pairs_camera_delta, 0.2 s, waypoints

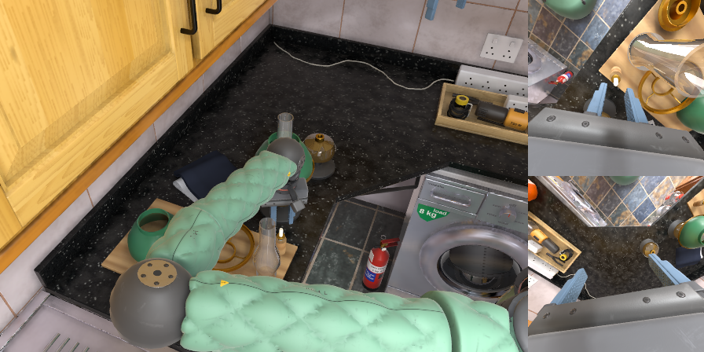R 452 -416 1143, -1 73 68, -81 39 -43, 110. L 46 109 1172, -1 73 68, -99 7 -9, 32. Base. Camera 1027, 1 -73 -69

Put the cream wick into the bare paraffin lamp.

R: position x=+0 y=+0 z=+0 rotation rx=+0.0 ry=+0.0 rz=+0.1 | L: position x=+0 y=+9 z=+8 rotation rx=+0.4 ry=-0.1 rz=+0.6 | base forward=-1 left=+0 turn_left=-0.1
